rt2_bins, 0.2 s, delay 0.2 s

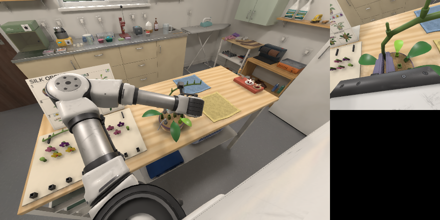R 654 -264 173, 81 0 -59, 0 -100 -1, 7. Base. Camera 242 -37 606, 62 -31 -72, -45 -89 0

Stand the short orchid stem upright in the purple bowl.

0 127 125 122 129 127 128 255 128 128 128
